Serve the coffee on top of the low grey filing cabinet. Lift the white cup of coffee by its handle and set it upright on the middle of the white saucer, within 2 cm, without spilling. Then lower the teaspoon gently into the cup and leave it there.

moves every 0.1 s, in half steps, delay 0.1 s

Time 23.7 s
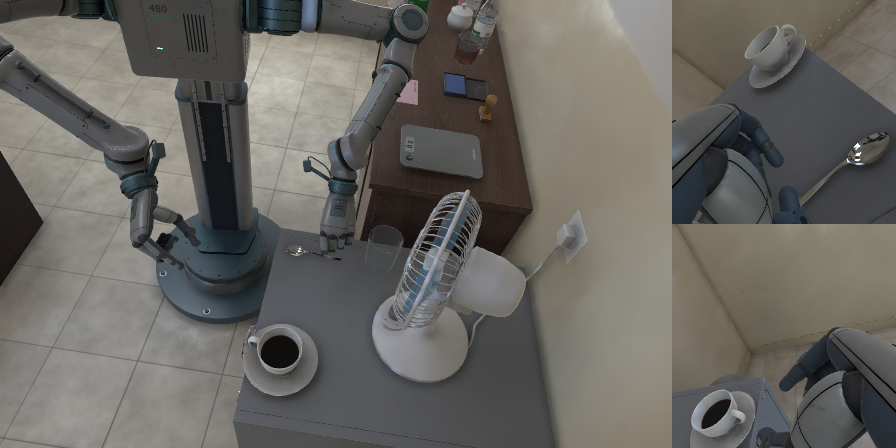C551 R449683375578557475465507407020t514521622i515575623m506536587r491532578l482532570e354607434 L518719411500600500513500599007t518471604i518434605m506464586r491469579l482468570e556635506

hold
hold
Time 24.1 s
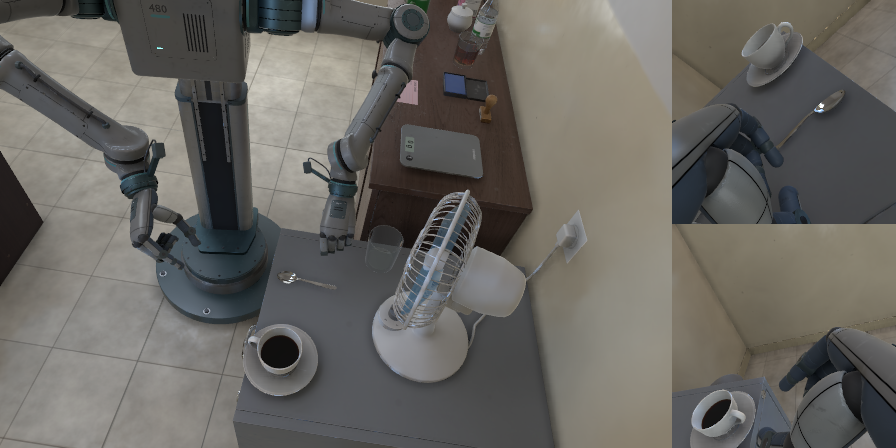C551 R449683375578557475465507407020t514521622i515575623m506536587r491532578l482532570e354607434 L518720411500600500513500599007t518471604i518434605m506464586r491469579l482468570e557635506

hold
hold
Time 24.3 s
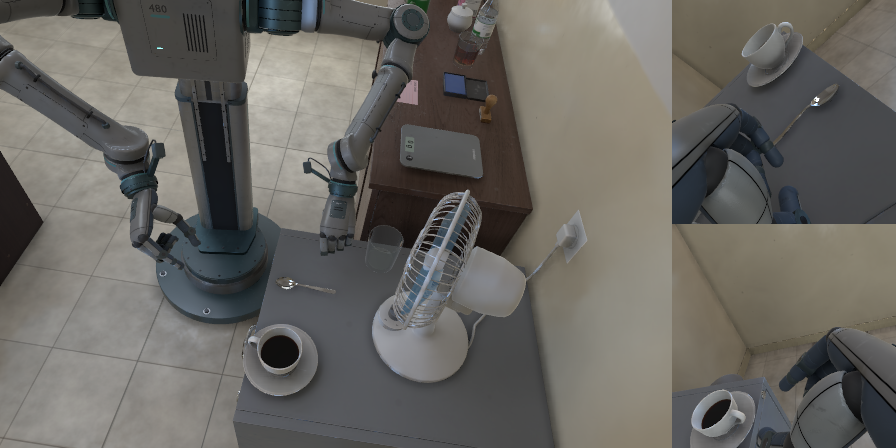C551 R449683375578557475465507407020t514521622i515575623m506536587r491532578l482532570e354607434 L518720411500600500513500599007t518471604i518434605m506464586r491469579l482468570e556635506

L499494487
L496490473
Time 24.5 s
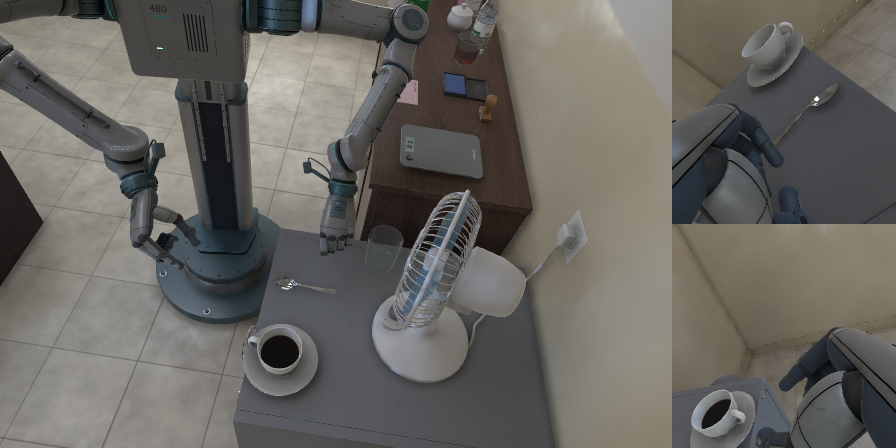C551 R449683375578557475465507407020t514521622i515575623m506536587r491532578l482532570e354607434 L518720411500600500513500599007t518471604i518434605m506464586r491469579l482468570e556635506

L494488450500498500500e503462432
L492492431e501448402
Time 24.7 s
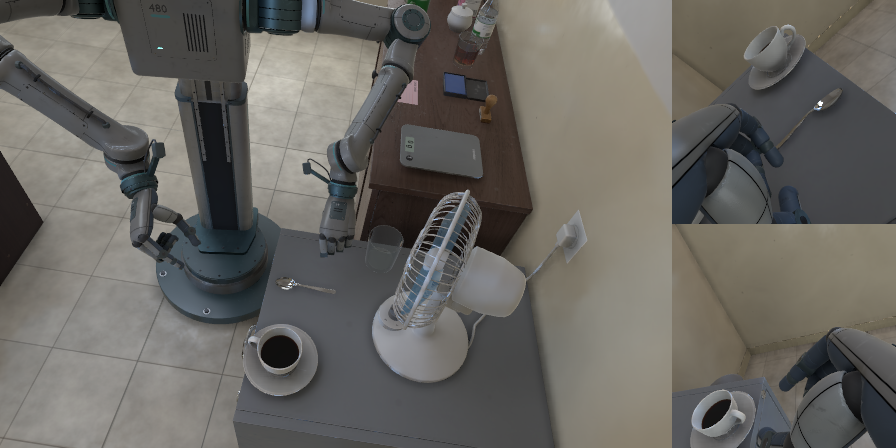C551 R449683375578557475465507407020t514521622i515575623m506536587r491532578l482532570e354607434 L518719408500600500513500599007t518471604i518434605m506464586r491469579l482468570e557633503

L490498423500496500500e487444393
L491504429e482462405
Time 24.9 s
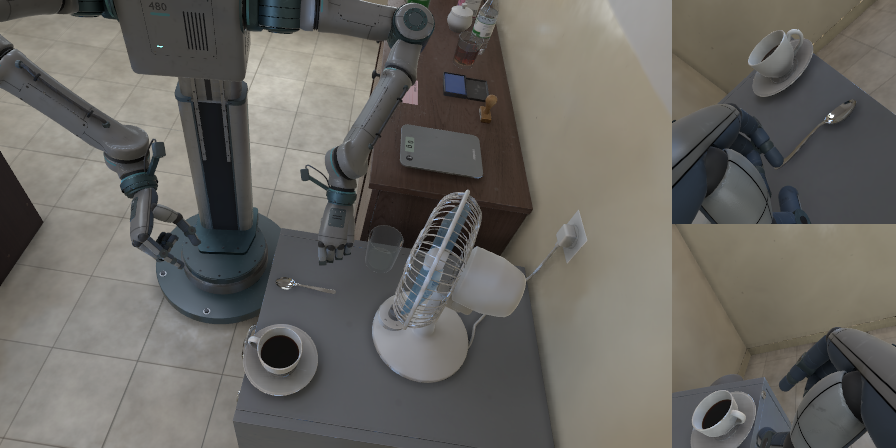C551 R450682375578557475465507407020t514521622i515575623m506536587r491532578l482532570e354607434 L517718401500600500513500599007t518471604i518434605m506464586r491469579l482468570e557628492

L493506443500498500500
L495510467
